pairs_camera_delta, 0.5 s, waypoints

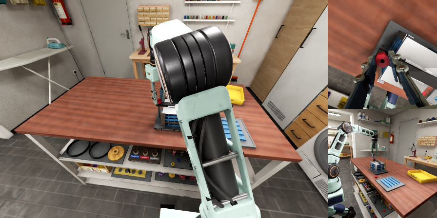R -28 -53 636, -1 77 64, 80 -38 47, 28. Base. Head 6 40. Camera 519, 0 -77 -64

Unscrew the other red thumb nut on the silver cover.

position x=+0 y=+0 z=+0 rotation rx=+0.6 ry=-38.2 rz=-32.2 grip=-10 | head pan=-0.1 tilt=+0.0
